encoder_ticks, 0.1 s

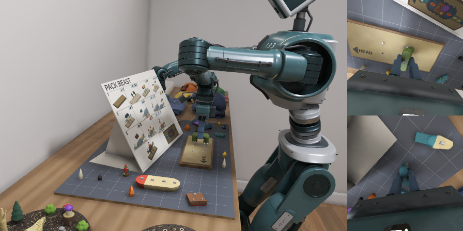R joints 84 35 -103 76 -91 73 -10, 542 -215 37, 0 1 -100, 78 -63 0, 18. L joints 94 17 -112 117 -96 72 100, 324 29 66, 1 4 -100, 1 -100 -4, 20. Torso joints 411. Base. Camera 284 1174 461, 12 -95 -28, -99 -15 7
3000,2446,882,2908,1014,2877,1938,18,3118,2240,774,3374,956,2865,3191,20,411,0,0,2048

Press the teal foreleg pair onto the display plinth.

3000,2446,881,2908,1014,2876,1939,0,3128,2186,769,3338,991,2921,3199,0,411,0,0,2048
